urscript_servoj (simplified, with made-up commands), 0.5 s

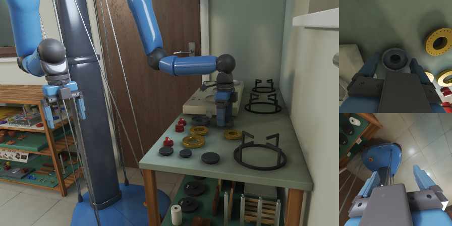R joints 2 -36 141 0 -105 -2, 215 -220 129, 0 0 -100, 0 -100 0, 94. L joints 13 8 86 0 -94 3, 475 308 28, 0 0 -100, 28 -96 0, 85. Torso joints 738. Base. Camera 1010 -464 384, -71 63 -32, 68 73 -7
right: servoj([0.0324, -0.6219, 2.4550, 0.0000, -1.8333, -0.0323])
right: rq_move(0)
left: servoj([0.2309, 0.1386, 1.4979, 0.0036, -1.6390, 0.0544])
left: rq_move(24)
set_torso([0.738])
set_base([0.000, 0.000, 0.0000])

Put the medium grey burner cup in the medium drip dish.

left: servoj([0.2314, 0.1341, 1.4742, 0.0036, -1.6037, 0.0538])
left: rq_move(133)
set_base([0.000, 0.000, -0.0002])
